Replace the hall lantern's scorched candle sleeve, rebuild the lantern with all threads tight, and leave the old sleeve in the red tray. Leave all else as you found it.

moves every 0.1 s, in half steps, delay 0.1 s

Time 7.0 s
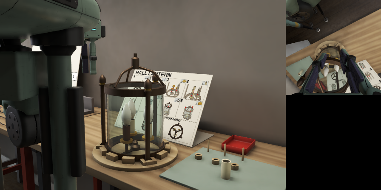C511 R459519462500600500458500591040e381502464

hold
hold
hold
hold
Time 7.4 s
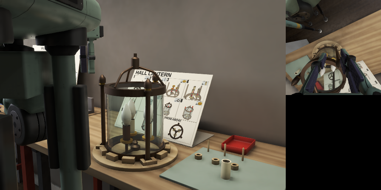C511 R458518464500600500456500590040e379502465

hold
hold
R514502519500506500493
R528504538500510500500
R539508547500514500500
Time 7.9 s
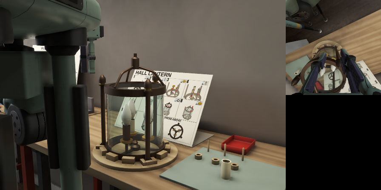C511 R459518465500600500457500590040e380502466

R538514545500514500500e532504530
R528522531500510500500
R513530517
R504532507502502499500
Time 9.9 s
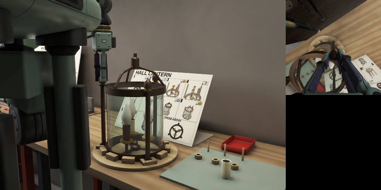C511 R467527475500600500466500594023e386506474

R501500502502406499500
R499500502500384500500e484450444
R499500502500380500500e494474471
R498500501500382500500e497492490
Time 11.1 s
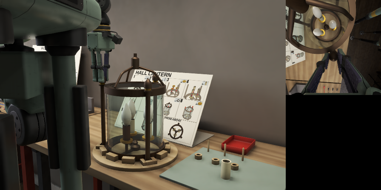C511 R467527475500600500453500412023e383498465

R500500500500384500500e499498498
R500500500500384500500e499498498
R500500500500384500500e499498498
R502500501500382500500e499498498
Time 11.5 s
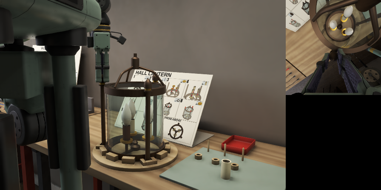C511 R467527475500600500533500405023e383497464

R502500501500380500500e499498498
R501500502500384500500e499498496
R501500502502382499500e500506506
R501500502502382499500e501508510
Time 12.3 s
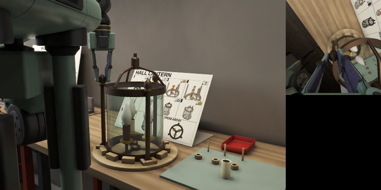C511 R467527475500600500590500543023e383498465

R501500502502390499500e497486484
R501500502500428500500
R501500502500470500500
hold
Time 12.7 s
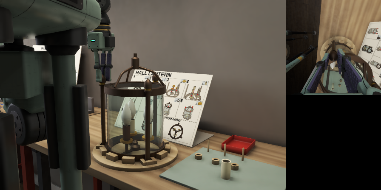C511 R467527475500600500548500588023e382495462

hold
R501500502500500500510
R501500502500500500508
hold
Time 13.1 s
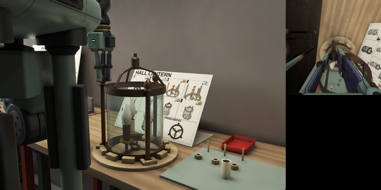C511 R467527475500600500547500588024e382495462

hold
R500500500500508500500
R500500500500546500500e506532536
R500500500500590500500
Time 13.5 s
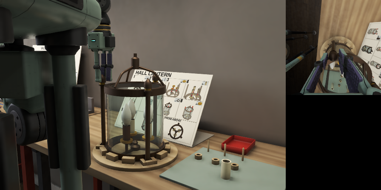C511 R467527475500600500551500586031e383495462

R500500500500614500500
R500500500500616500500e520548553
R500500500500616500500e512524526
R500500500502618501500e504506507
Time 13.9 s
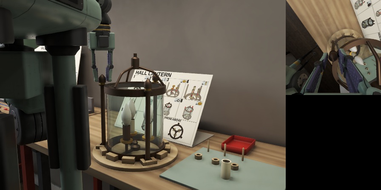C511 R467527475501600500597499523031e386507474

R500500500502616501500e501502502
R500500500500616500500e501502502
R500500500498618501500e501502502
R500500500500616500500e501502502
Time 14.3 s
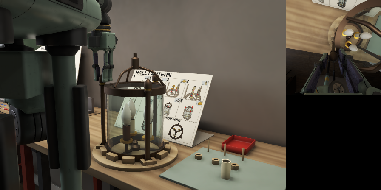C511 R467527475500600500582500443031e387508475

R500500500500614500500e505510509
R500500500500618500500e505510511
R500500500500618500500e504506505
R500500500500616500500e500500500
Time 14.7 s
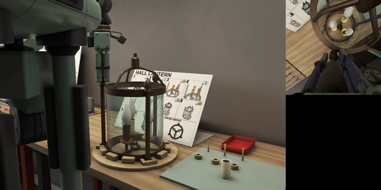C511 R467527475500600500513500401031e388509477

R500500500500616500500e500500500
R500500500500616500500e500498500
R500502500502616499500e499500498
R500500500500616500500e498500499
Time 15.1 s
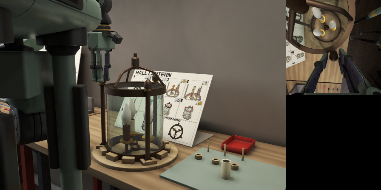C511 R467527475500600500435500424031e388509477

R500500500500616500500e500500500
R500500500500618500500e500498500
R500500500500616500500e500500500
R500500500500616500500e499498498
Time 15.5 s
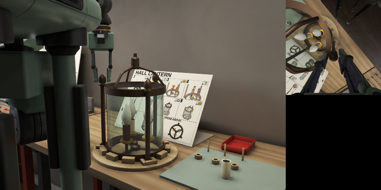C511 R467527475500600500400500497031e388509477

R500500500500618500500e500500500
R500500500500618500500e500500500
R500500500500618500500e500500500
R500500500502610499500e499498498
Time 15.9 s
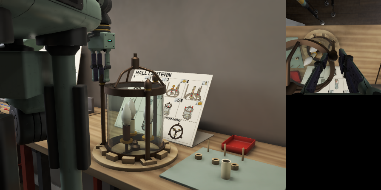C511 R467527475500600500430500572031e388509477

R500500500502572499500e499498498
R500500500500530500500
hold
hold
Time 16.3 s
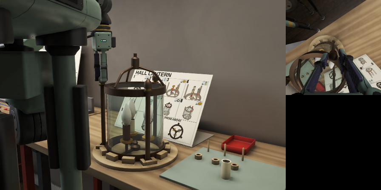C511 R467527475500600500467500594031e388509477

R500500500500498500488
hold
hold
hold
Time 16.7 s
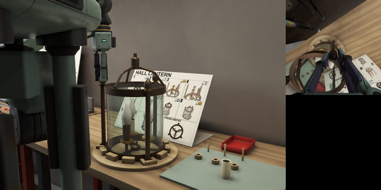C511 R467527475500600500466500594024e388509477

hold
hold
R498500501500492500495
R498500501500454500500
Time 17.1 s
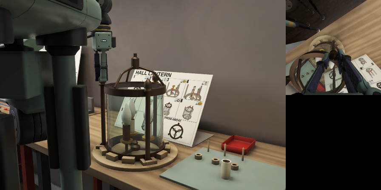C511 R467527475500600500466500594023e388509477

R498500501500412500500e474442441
R498500501500388500500
R498500501501382502500e485448442
R500500500501380502500e495474470
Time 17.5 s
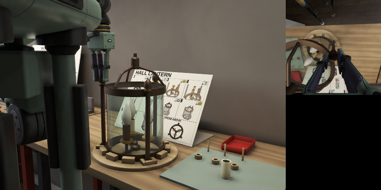C511 R467527475501600500418501557023e383501468

R500500500500384500500e500492492
R500500500500382500500e501502504
R500500500500384500500e500506508
R500500500500384500500e501504504
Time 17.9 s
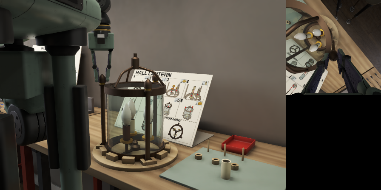C511 R467527475500600500403500476023e383497464

R500500500500384500500e500500500
R500500500500382500500e499498498
R500500500499384498500e499498498
R502500499499382498500e499498496
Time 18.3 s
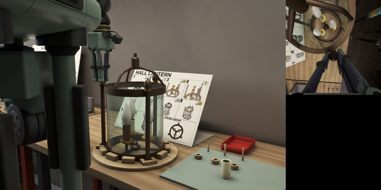C511 R467527475500600500452500412023e383498465

R502500499500382500500e499498498
R502500501500386500500e499498498
R502500501500384500500e499498498
R502500501502382499500e499498498
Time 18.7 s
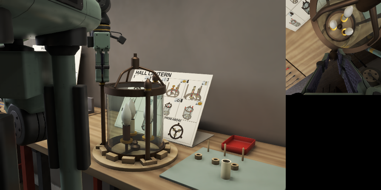C511 R467527475500600500533500406023e383497464

R502500501502380499500e502506508
R502500501502384499500e501508510
R501500502500384500500e501504504
R501500502500382500500e499498498
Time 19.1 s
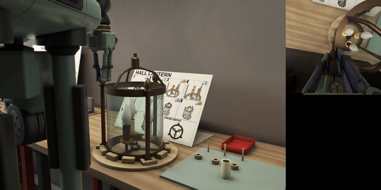C511 R467527475500600500593500462023e383498465

R501500502500384500500e499498498
R501500502502382499500e499498498
R501500502502382499500e499498498
R501500502500384500500e499498496
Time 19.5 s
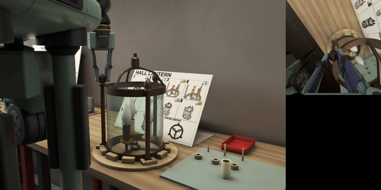C511 R467527475500600500590500543023e383497464

R501500502500390500500e497486484
R501500502500430500500
R499500502500470500500
hold
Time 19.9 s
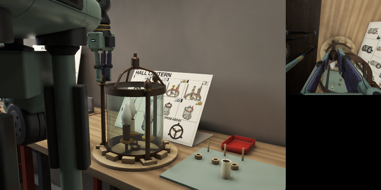C511 R467527475500600500548500588023e382495462

hold
R500500500
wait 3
R500500500500500500510
R500500500500500500508
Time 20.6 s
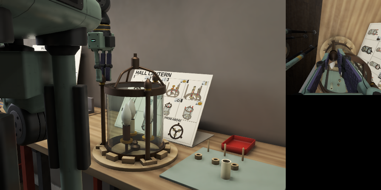C511 R467527475500600500547500588023e382495461

hold
hold
R500500500500504500500
R498500501500538500500
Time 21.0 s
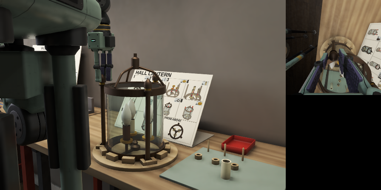C511 R467527475500600500547500588031e382495461

R498500501502582499500
R501500502502610501500e522568577
R501500502501616502500e524554562
R502500499499616502500e515526531
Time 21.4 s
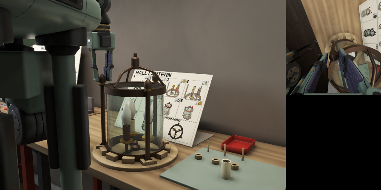C511 R467527475501600501589499546031e384503471

R499500498500616500500e504506507
R499500498500616500500e501502502
R499500502500618500500e500500500
R501500502500618500500e500500500
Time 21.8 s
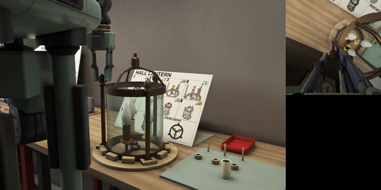C511 R467527475500600500594500466031e386507475

R500500500500618500500e501502502
R499500498500618500500e501502502
R500500500500616500500e501502502
R500500500500614500500e501502502
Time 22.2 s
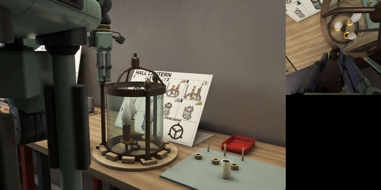C511 R467526475500600500537500407031e387507475

R500500500500616500500e508512512
R500500500500620500500e508512512
R500500500500616500500e504506507
R500500500500616500500e500500500
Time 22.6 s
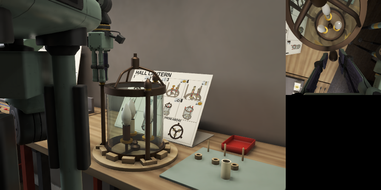C511 R467527475500600500456500410031e388509477

R500500500500618500500e500500500
R500500500500618500500e500500500
R500500500500616500500e500498500
R500500500500616500500e499498498
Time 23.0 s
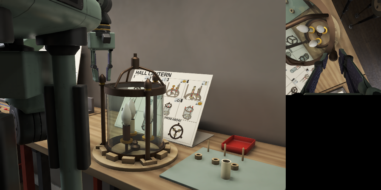C511 R467526475500600500404500472031e388509477

R500500500500618500500e499500498
R500500500500618500500e500500500
R500500500500616500500e500500500
R500500500500616500500e500498500
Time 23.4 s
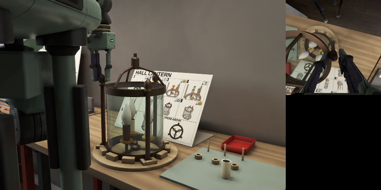C511 R467526475500600500415500553031e388509477

R500500500500614500500e500500500
R500500500500580500500e499498498
R500500500500538500500
hold
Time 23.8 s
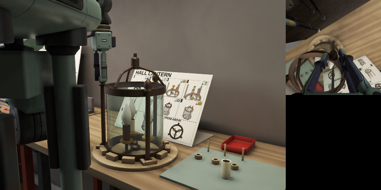C511 R467527475500600500466500594031e388509477

hold
R500500500502498499488
hold
R500500500500500500500
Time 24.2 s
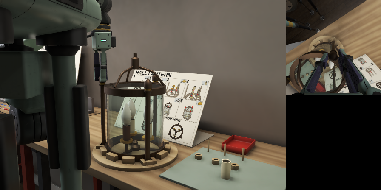C511 R467526475500600500466500594027e388509477

hold
hold
R500500500500500500495
R500500500500496500500
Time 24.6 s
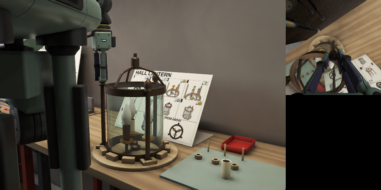C511 R467526475500600500466500594023e388509477

R500500500500462500500
R500500500500418500500e474450447
R500500500500392500500
R500500500500384500500e480446439
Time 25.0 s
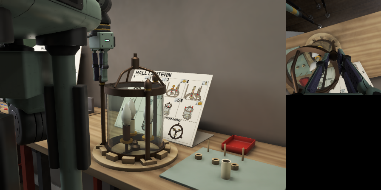C511 R467526475500600500434500575023e385504472

R500500500500384500500e490472467
R500500500500384500500e497492488
R500500500500382500500e500500500
R500500500500382500500e500506506
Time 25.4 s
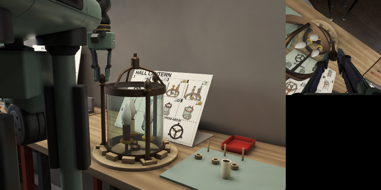C511 R467526475500600500400500501023e383497464

R500500500499384498500e499506504
R500500500499382498500e498502501
R500500500500384500500e498500499
R500500500502382499500e499498498
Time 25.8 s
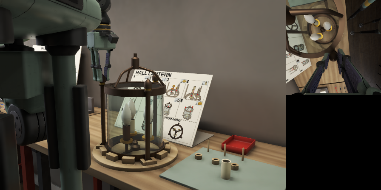C511 R467526475500600500432500426023e383497464

R500500500502384499500e499498496
R500500500500382500500e499498496
R500500500500382500500e499498496
R500500500500382500500e497498497
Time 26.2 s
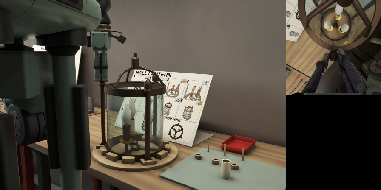C511 R467526475500600500509500400023e383497464

R500500500500384500500e500506506
R500500500500384500500e500508508
R500500500500384500500e499504504
R500500500500382500500e500500500
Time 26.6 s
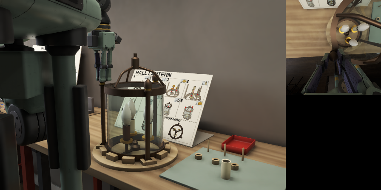C511 R467526475500600500580500439023e383497464

R500500500500380500500e499498498
R500500500500384500500e499498496
R500500500500382500500e499496496
R500500500500384500500e499498498
